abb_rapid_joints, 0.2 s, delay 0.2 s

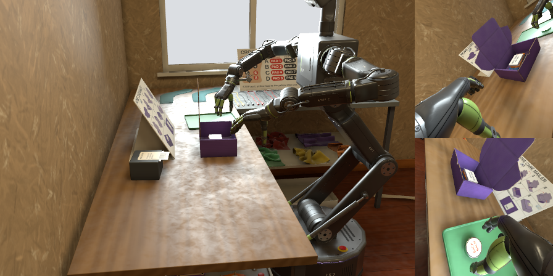R joints 60 74 -81 114 75 -38 -3, 427 -268 825, 1 -1 -100, 73 68 0, 79, tips 15 0 124, 23 94 125, 6 94 125, -10 40 66, -21 39 59. L joints 108 96 -120 115 106 -31 -30, 421 360 920, 21 -14 -97, -79 56 -25, 96, tips 15 13 123, 21 -105 124, 4 -106 125, -13 -107 121, -28 -104 102. Torso joints 395. Base. Camera 700 1738 1447, -8 -93 -36, -100 10 -2
T_ROB_R: MoveAbsJ [59.9,74.1,-81.4,113.7,74.8,-37.7,-2.5], vmax, fine, tool0;
T_ROB_R: g_MoveTo 79.1;
T_ROB_R: Set_thumb [15.1,-0.2,124.3];
T_ROB_R: Set_index [23.4,94.1,125.4];
T_ROB_R: Set_middle [6.0,93.9,125.5];
T_ROB_R: Set_ring [-9.9,40.1,66.1];
T_ROB_R: Set_little [-21.1,39.5,59.5];
T_ROB_L: MoveAbsJ [108.1,95.9,-120.3,114.7,106.4,-31.0,-30.4], vmax, fine, tool0;
T_ROB_L: g_MoveTo 96.0;
T_ROB_L: Set_thumb [15.2,12.6,122.8];
T_ROB_L: Set_index [21.2,-105.4,124.3];
T_ROB_L: Set_middle [4.1,-106.4,125.3];
T_ROB_L: Set_ring [-12.8,-106.6,121.3];
T_ROB_L: Set_little [-28.2,-104.2,102.3];
Set_torso [394.6];
Set_base [0.0,0.0,0.0];

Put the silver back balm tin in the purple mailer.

T_ROB_R: MoveAbsJ [58.3,73.1,-82.0,112.4,73.1,-36.0,-2.2], vmax, fine, tool0;
T_ROB_R: g_MoveTo 79.2;
T_ROB_R: Set_thumb [15.1,-0.5,124.3];
T_ROB_R: Set_index [23.4,94.2,125.3];
T_ROB_R: Set_middle [5.9,94.3,125.3];
T_ROB_R: Set_ring [-9.9,40.0,66.0];
T_ROB_R: Set_little [-20.8,39.5,59.6];
T_ROB_L: Set_thumb [14.4,12.8,123.2];
T_ROB_L: Set_index [21.1,-104.7,124.9];
T_ROB_L: Set_middle [4.0,-106.4,125.1];
T_ROB_L: Set_ring [-13.5,-106.5,121.3];
T_ROB_L: Set_little [-27.6,-103.6,102.7];
Set_base [-0.1,0.1,0.0];
